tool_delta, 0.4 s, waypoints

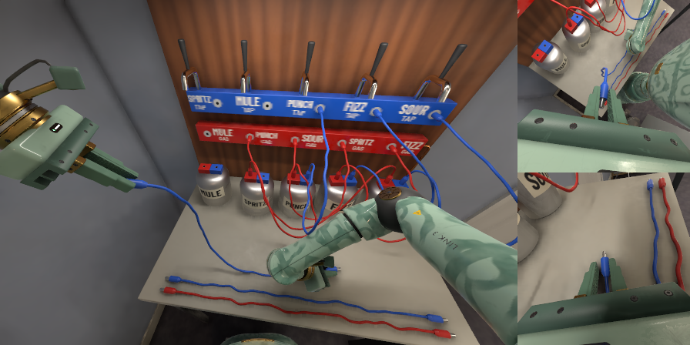R 225 596 183, 79 60 14, 18 0 -98, 20. L -229 216 206, 46 88 14, 28 1 -96, 15. Base. Camera 615, 0 69 72, 100 0 0

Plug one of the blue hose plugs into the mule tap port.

R494501504500500500500 L500500500500500500485 B500500500
